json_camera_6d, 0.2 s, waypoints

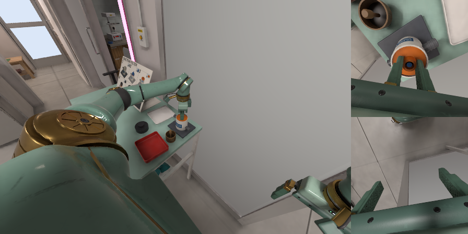R 336 261 325, 0 73 68, -66 -51 55, 110. L 37 -6 705, 0 73 68, 1 -68 73, 24. Base. Head 49 43. Camera 579, 0 -73 -68
{"right": {"position": [0.336, 0.261, 0.325], "rotation": [-0.752, 0.450, -0.482, -0.659, -0.514, 0.549], "gripper": 0.110}, "left": {"position": [0.037, -0.006, 0.705], "rotation": [-1.000, -0.004, 0.003, 0.005, -0.684, 0.730], "gripper": 0.024}, "base": [0.000, 0.000, 0.000], "head": [0.851, 0.752]}

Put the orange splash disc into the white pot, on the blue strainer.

{"right": {"position": [0.336, 0.261, 0.325], "rotation": [-0.752, 0.450, -0.482, -0.659, -0.514, 0.549], "gripper": 0.110}, "left": {"position": [0.037, -0.006, 0.706], "rotation": [-1.000, -0.005, 0.003, 0.006, -0.683, 0.730], "gripper": 0.039}, "base": [0.000, 0.000, 0.000], "head": [0.850, 0.752]}
